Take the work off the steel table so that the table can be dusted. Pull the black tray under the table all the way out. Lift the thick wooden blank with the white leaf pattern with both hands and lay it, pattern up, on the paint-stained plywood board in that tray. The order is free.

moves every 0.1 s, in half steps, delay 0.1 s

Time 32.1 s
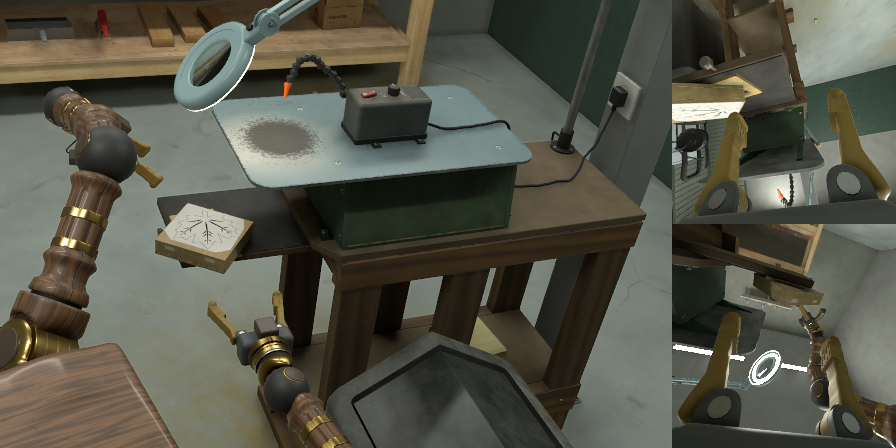C534 R493755549462500593407500462100e547756430 L440745631569567527464500593100e431690549

hold
hold
hold
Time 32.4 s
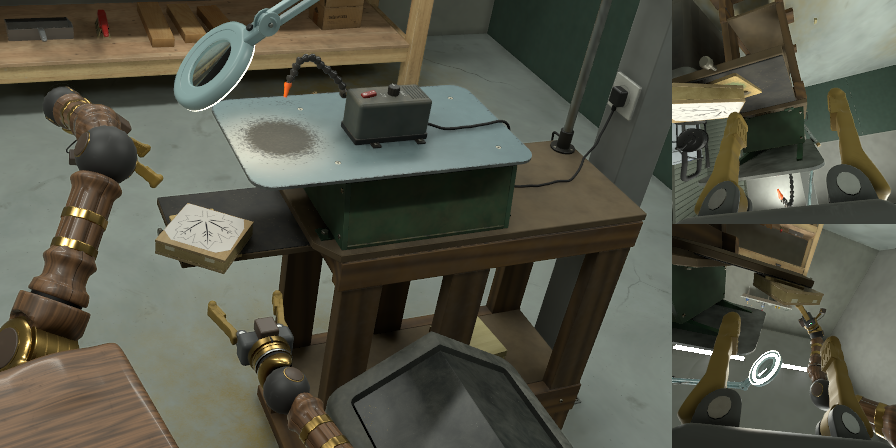C534 R493755549462500593407500462100e547756430 L440745631569567527464500593100e431690549

done
